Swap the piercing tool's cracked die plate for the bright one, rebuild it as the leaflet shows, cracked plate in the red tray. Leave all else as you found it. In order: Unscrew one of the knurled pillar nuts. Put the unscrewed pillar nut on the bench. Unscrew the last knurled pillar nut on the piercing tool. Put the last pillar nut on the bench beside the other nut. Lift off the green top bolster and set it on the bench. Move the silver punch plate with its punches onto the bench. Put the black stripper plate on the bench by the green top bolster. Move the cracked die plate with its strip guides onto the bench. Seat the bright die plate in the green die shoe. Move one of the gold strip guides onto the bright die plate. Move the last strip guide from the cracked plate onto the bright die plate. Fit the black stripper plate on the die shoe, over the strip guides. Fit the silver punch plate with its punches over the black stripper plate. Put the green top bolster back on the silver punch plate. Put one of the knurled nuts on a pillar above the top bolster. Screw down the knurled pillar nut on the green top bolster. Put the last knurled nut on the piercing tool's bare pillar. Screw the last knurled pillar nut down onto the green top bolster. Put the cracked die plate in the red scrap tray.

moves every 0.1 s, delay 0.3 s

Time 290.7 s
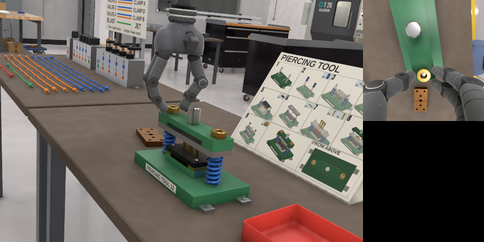C516 R502553477500600500408500461032t500472677i515527678m485526678e463424381

R497498501500447500500
R497499501500446500500e490486512
R498498500500446499500
R497498500501447499500
R497498500501447500500e490487512
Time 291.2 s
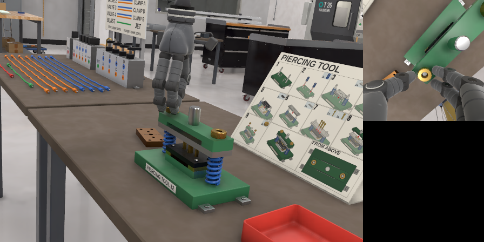C516 R501553477500600500477500403032t500472677i515527678m485526678e458416386

R498499500500448500500
R498500500500450499500e494493511
R498500500500451499500t500505500i500494500m500495500e500500503
R499500498500451500500e503504499
R499500499500456500500t500505500m500495500e503504499
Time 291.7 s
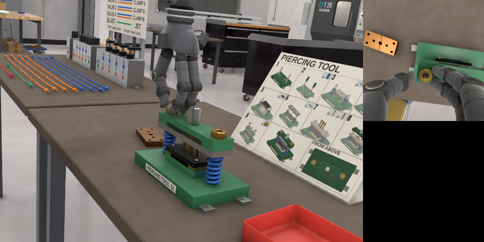C516 R501553477500600500567500426032t500472677i515527678m485526678e452408393

R498500500500473500500t500501500i500499500m500499500
R498499501500490500500t500503499i500498499m500498499
Rt500506497i500495498m500496498
Rt500508496i500493497m500494497
R498498502500505500500m500494498e508509495
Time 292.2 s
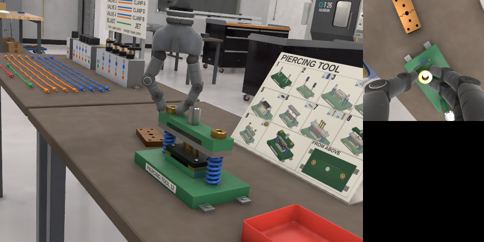C516 R501553476500600500600500492022t500478677i515522678m485522678e451407393

R498498502500523500500t500507498i500493498m500492498e521526481
R499498502500542500500e525533477
R499498501500552500500
R499498501500553500500
R498498502500553500500
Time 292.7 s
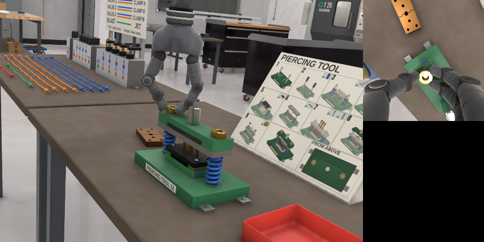C516 R501553477500600500598500482018t500481675i515521677m485522678e454411390

R498498501500553500500e511518494
R499498501499553500500
R499498500499553501500
R498498500500552501500
R498498500500552500500e509516494
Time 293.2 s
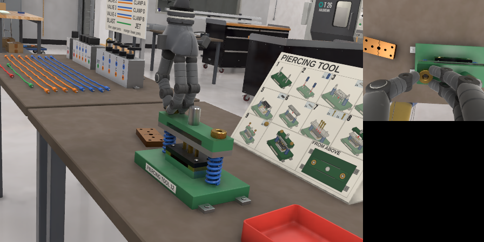C516 R502553477500600501544501410017t500481675i515520678m485521678e461422383

R498498500499552500500
R498498500499553500500
R498498500500552501500e508516496
R498498500500552501500
R498498500500553500500
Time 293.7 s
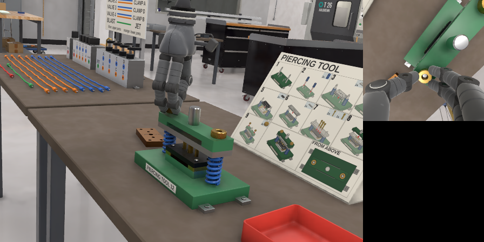C516 R502553477500600500453500412017t500480676i515519678m485519677e466429379

R498498500499552500500e507515497
R497498500499551501500
R497498500500551501500
R497498500500550500500t500508497i500496499m500496499e506514497
R497498500500550500500
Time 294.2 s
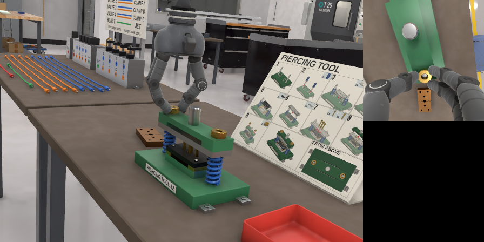C516 R502553477500600501401501486017t500479676i515519677m485519677e469437376

R497498500500550501500e505512499
R497498500500550501500
R497498501500550501500t500510497i500495499m500495499
R497498501500550500500e504511499
R497498501500550500500
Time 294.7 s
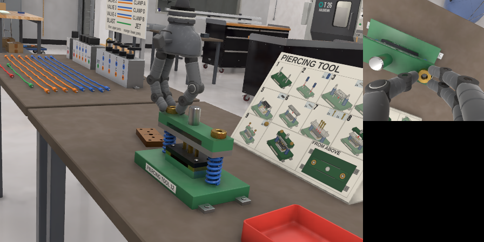C516 R502553476500600500428500569017t500479676i515519678m485519677e472443374

R497498501500549501500
R497499501500549501500e505514499
R497498502500548500500t500508497i500496498m500495498e501502502
R497498502500547500500t500507497m500496498e498493503
R497498502500547501500t500503499i500498499m500498499
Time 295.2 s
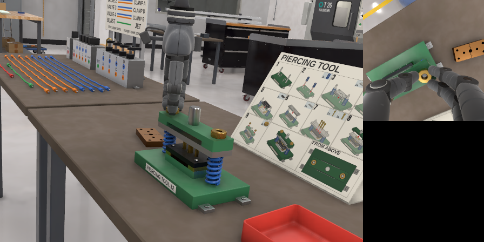C516 R502553476500600500509500600017t500480676i515519678m485519678e473448372

R498498502500548501500t500499500i500500501m500500501e502507499
R499499501500538500500t500498500i500502500m500501500e501504500
R498498501500514500500t500496500i500503500m500502500e497491501
R498497501500488500500t500496500i500505500m500504500e494483502
R499496500500466499500t500494500i500507500m500506500
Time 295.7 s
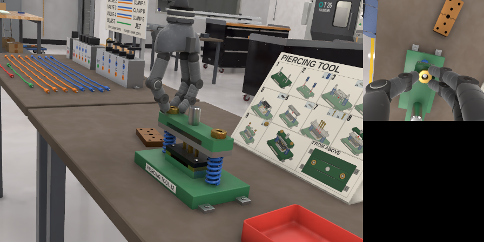C516 R501553476500600500582500558018t500480676i515519678m485520678e474449373

R499497500500453499500t500496500i500505500e496490501
R499498500500448500500e496490502
R499499500500448500500m500501500
R499498501500449500500e496490503
R499498501500449500500
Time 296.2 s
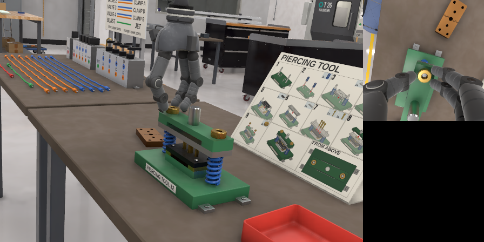C516 R501553476500600500564500576030t500473676i515526678m485526678e471442374

R500498501500449499500e495489504
R500499500501449499500
R499499500500450500500
R499498501500453500500
R499498502500454499500
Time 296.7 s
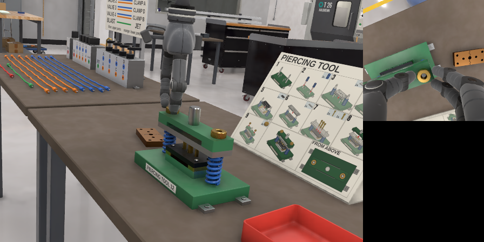C516 R502553476500600500478500597032t500472676i515527678m485527678e469436376

R499498502500452499500
R498498501500450499500
R499499501500449500500e495489506
R498499502500449500500
R498499502500449499500e494487508
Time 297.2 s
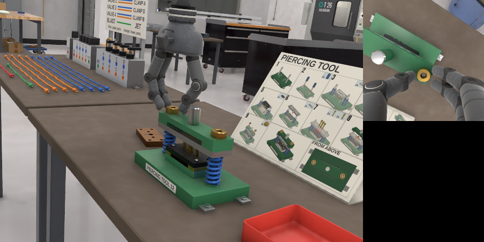C516 R502553477500600500411500545032t500472676i515527678m485527678e466431378

R498498501501450499500
R498497501501450500500e493488507
R498499501500449500500
R498498501500448499500e491486511
R498499501500448499500
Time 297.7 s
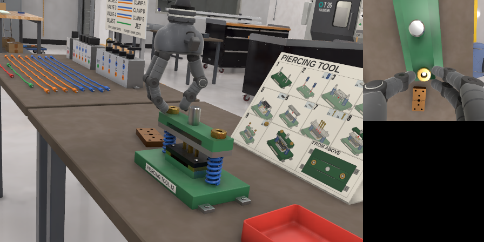C516 R502553477500600500410500456032t500472676i515527678m485527678e463424381

R497498501501447499500e491486510
R497499501501446500500
R498498500500447500500
R497499500500447499500e489486513
R497499500500447499500
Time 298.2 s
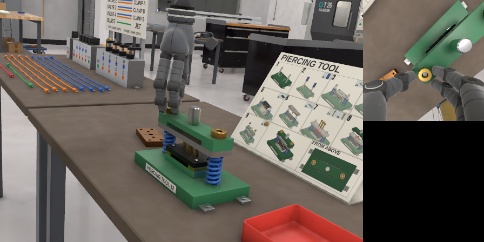C516 R502553477500600500482500402032t500472676i515527678m485527678e458416386

R497499500500448500500
R498499500500450500500t500501501i500498500m500498500e495494508
R499500499501451500500t500504501i500495500m500494500e500500502
R499500499501451500500t500504500e503503499
R499500499500460500500t500506500i500495500m500494500e503504499
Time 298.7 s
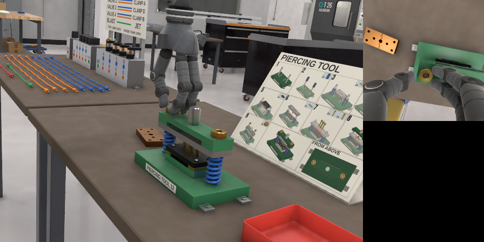C516 R501553477500600500570500429032t500472676i515527678m485527678e452408393

R498499500500479499500t500502499i500499499m500499499
R498499501500494500500t500504499i500498499m500498499
Rt500506497i500496498m500496498
Rt500508497i500493498m500493498
hold
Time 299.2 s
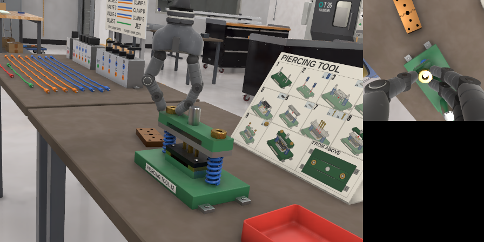C516 R501553476500600500600500492021t500478677i515522678m485521678e451407393

R498498501500501499500t500507498i500493498m500492498
R498498502500515499500e516519487
R498498502500536500500e526532478
R499498501500549501500m500490497
R499498502500553500500
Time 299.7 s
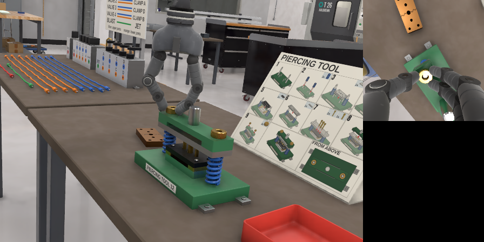C516 R501553476500600500600500493018t500480675i515521677m485521678e451407393

R499498502499553500500t500508497i500493498
R499498501500552500500
R499499501500552500500
R499499500500553500500e510518494
R498498500500552501500
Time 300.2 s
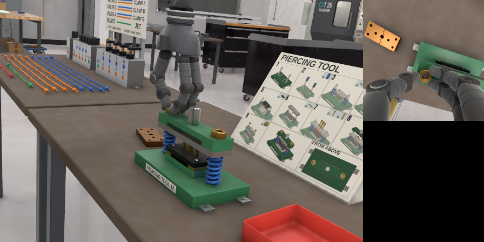C516 R501553477500600500565500424017t500481675i515520677m485520678e460419384

R498498501500552501500
R499499500499552500500e509517497
R498498500499553500500
R498498500499553500500e508516497
R498499500500552501500
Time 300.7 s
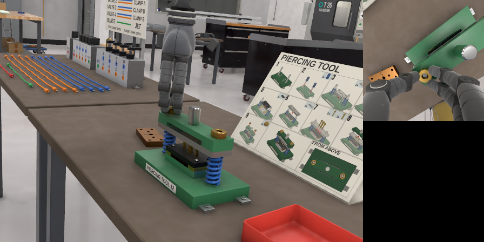C516 R502553477500600501486501401016t500481676i515519677m485519678e465428379

R498499500500552501500e508515496
R498499500500552501500
R498498500499551500500
R497499500500550500500e506515497
R497499500500550500500
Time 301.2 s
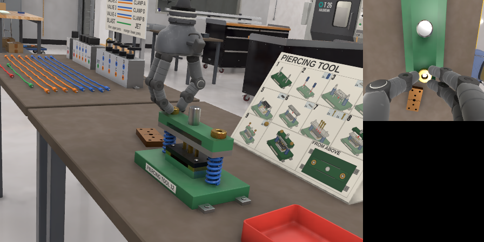C516 R502553477500600501408500462016t500480676i515519677m485518678e468435376

R497499500500550501500
R497499500500550501500i500496499m500495498e505513498
R497498500500550501500
R497498500500550501500
R497499500500550501500t500510497m500494498e505513498
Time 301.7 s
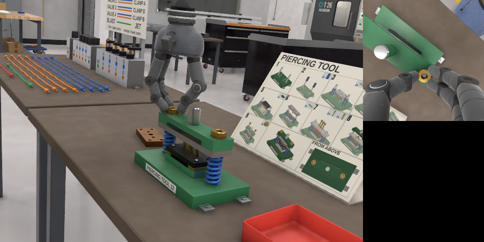C516 R502553476500600500413500549016t500480676i515518677m485517677e471442374

R497499500500549500500t500507498i500499500m500497499
R497499501500550500500t500504499i500500501m500499500
R497499501500550501500e504511500
R497499502500549501500
R497500502500547500500e499496503
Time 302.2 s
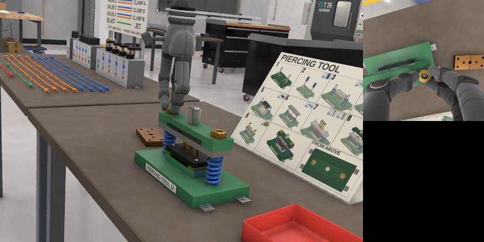C516 R502553476500600500484500599015t500480676i515518677m485518677e473447373

R498501501500546500500i500500499m500496499e499496502
R498500501500548500500
R499501501500546501500i500499499m500494498e504511499
R499501501500530501500
R499500501500512500500i500498500
